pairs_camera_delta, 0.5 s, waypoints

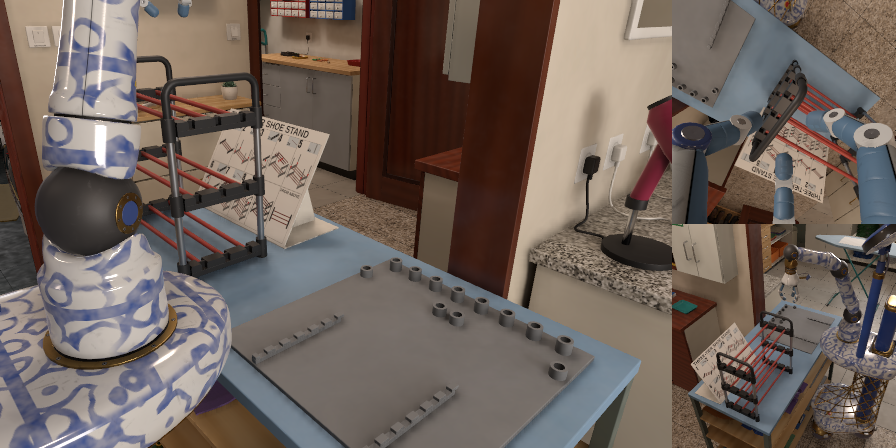R -283 -374 895, 1 92 39, -72 -27 64, 46, tips 0 -31 146, 27 16 146, -27 15 146. Base. Camera 1366, 2 -92 -40

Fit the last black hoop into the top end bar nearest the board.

done
